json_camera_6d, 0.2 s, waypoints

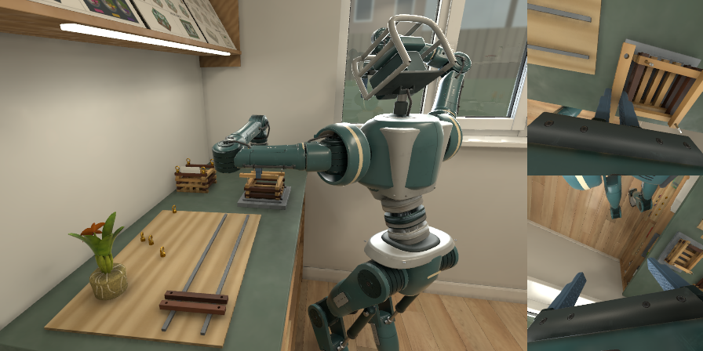R 450 -330 1176, 2 94 34, -89 17 -43, 110. L -18 -4 1182, 1 94 33, 18 -33 93, 15. Base. Camera 550, -2 -94 -34
{"right": {"position": [0.450, -0.330, 1.176], "rotation": [0.460, 0.293, -0.838, -0.888, 0.170, -0.428], "gripper": 0.110}, "left": {"position": [-0.018, -0.004, 1.182], "rotation": [-0.984, -0.051, 0.172, 0.179, -0.326, 0.928], "gripper": 0.015}, "base": [0.000, 0.000, 0.000]}

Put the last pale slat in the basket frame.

{"right": {"position": [0.450, -0.331, 1.176], "rotation": [0.460, 0.292, -0.838, -0.888, 0.170, -0.428], "gripper": 0.110}, "left": {"position": [-0.010, -0.010, 1.204], "rotation": [-0.983, -0.054, 0.175, 0.183, -0.334, 0.925], "gripper": 0.000}, "base": [-0.001, 0.000, 0.000]}
